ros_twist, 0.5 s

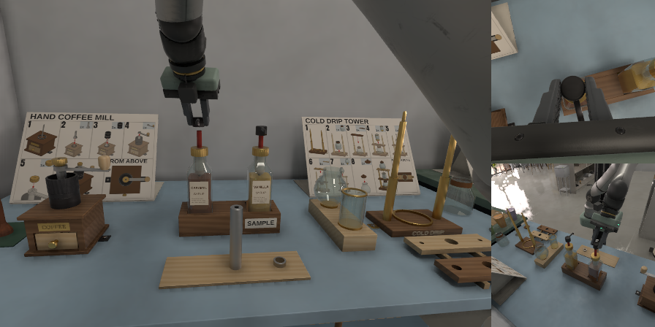R 587 283 280, 56 -10 -82, -19 -98 0, 27. Base. Camera -52 257 337, 96 -13 -25, -13 -99 3

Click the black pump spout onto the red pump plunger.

twist: {linear: {x: 0.002, y: -0.001, z: -0.009}, angular: {x: 0.00, y: 0.00, z: -0.01}}
gripper: {position: 0.000}
cmd_vel: {linear: {x: 0.000, y: 0.000}, angular: {z: 0.000}}
